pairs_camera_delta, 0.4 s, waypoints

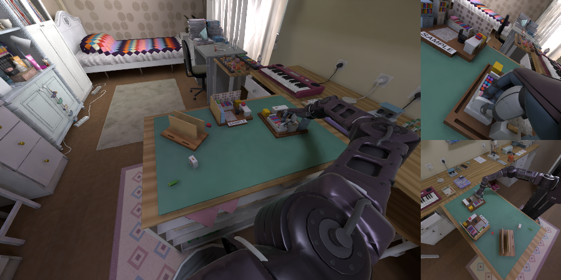R 373 -81 703, -22 66 72, -25 -75 61, 0, tips 13 33 105, 23 45 105, 6 45 106, -8 36 47, -18 35 42. Base. Head -38 46. Camera 522, 0 -69 -72

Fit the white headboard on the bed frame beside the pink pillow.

position x=-2 y=+0 z=-2 rotation rx=-0.2 ry=-0.1 rz=-0.1 grip=+15 thumb thumb_x=-1 thumb_y=-8 thumb_z=+0 index index_x=-3 index_y=+10 index_z=+0 middle middle_x=+0 middle_y=+10 middle_z=+0 ring ring_x=+0 ring_y=-1 ring_z=+1 little little_x=+0 little_y=-1 little_z=+3 | base forward=+0 left=+0 turn_left=+0.0
